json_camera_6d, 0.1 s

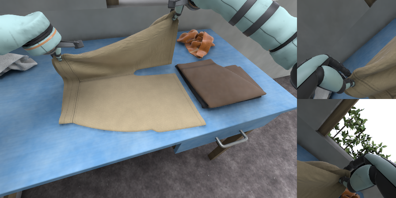R 92 -290 505, -15 30 94, -9 -95 29, 0, tips 14 37 102, 18 50 105, 3 44 103. L -309 -144 489, -19 44 88, 50 81 -30, 0, tips 14 -34 104, 18 -48 106, 1 -45 105. Base. Head -11 34. Camera 1233, 6 -64 -77
{"right": {"position": [0.092, -0.290, 0.505], "rotation": [-0.985, 0.043, -0.169, -0.092, -0.952, 0.292], "gripper": 0.000, "thumb": [0.014, 0.037, 0.102], "index": [0.018, 0.050, 0.105], "middle": [0.003, 0.044, 0.103]}, "left": {"position": [-0.309, -0.144, 0.489], "rotation": [0.846, -0.379, 0.374, 0.497, 0.814, -0.300], "gripper": 0.000, "thumb": [0.014, -0.034, 0.104], "index": [0.018, -0.048, 0.106], "middle": [0.001, -0.045, 0.105]}, "base": [0.000, 0.000, 0.000], "head": [-0.200, 0.601]}

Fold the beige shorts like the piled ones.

{"right": {"position": [0.096, -0.278, 0.497], "rotation": [-0.984, 0.054, -0.172, -0.099, -0.959, 0.267], "gripper": 0.000, "thumb": [0.019, 0.070, 0.080], "index": [0.016, 0.023, 0.091], "middle": [0.004, 0.035, 0.098]}, "left": {"position": [-0.307, -0.137, 0.485], "rotation": [0.842, -0.383, 0.381, 0.502, 0.816, -0.288], "gripper": 0.000, "thumb": [0.020, -0.073, 0.078], "index": [0.016, -0.018, 0.089], "middle": [0.005, -0.032, 0.098]}, "base": [0.000, 0.000, 0.000], "head": [-0.198, 0.602]}
